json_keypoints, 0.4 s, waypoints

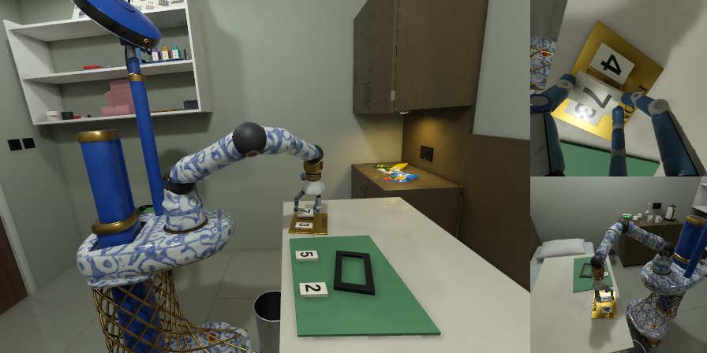R 568 43 61, 6 22 -97, 93 -36 -2, 51, tips 0 -74 146, 13 5 147, -11 5 146. Base. Camera 225 -896 462, 15 96 -24, 98 -17 -8
{"arm": {"points": [560.4, 16.2, 178.0, 535.2, 55.8, 62.0, 600.9, 30.3, 60.5], "thumb": [0.0, -73.5, 146.2], "index": [12.8, 5.3, 146.6], "middle": [-11.0, 5.5, 146.4]}, "base": [0.0, 0.0, 0.000]}

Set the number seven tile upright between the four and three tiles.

{"arm": {"points": [562.6, 16.2, 161.5, 541.4, 56.5, 47.0, 592.7, 34.1, 43.4], "thumb": [0.0, -58.0, 149.0], "index": [11.6, -4.5, 143.8], "middle": [-10.3, -2.9, 144.1]}, "base": [0.0, -0.1, 0.000]}
